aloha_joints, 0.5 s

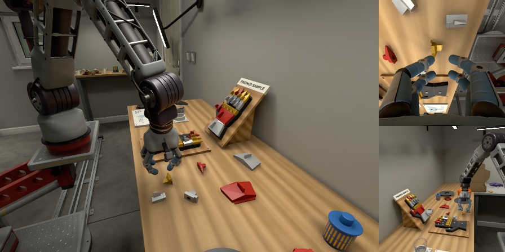R joints 52 30 110 11 52 119, 604 -346 64, -1 26 -97, -100 -1 0, 27, tips 18 -21 147, 18 21 147, -18 21 147, -18 -21 147. Torso joints 393. Base. Camera 519 -801 409, 33 84 -43, 93 -36 0
[0.912, 0.523, 1.922, 0.190, 0.916, 2.082, 0.21, 0.018, -0.021, 0.147, 0.018, 0.021, 0.147, -0.018, 0.021, 0.147, -0.018, -0.021, 0.147, 0.393, 0.000, 0.000, 0.000]

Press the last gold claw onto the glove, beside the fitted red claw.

[0.914, 0.561, 1.913, 0.194, 0.888, 2.073, 0.21, 0.019, -0.021, 0.147, 0.018, 0.022, 0.147, -0.018, 0.021, 0.147, -0.018, -0.021, 0.147, 0.393, 0.000, 0.000, 0.000]
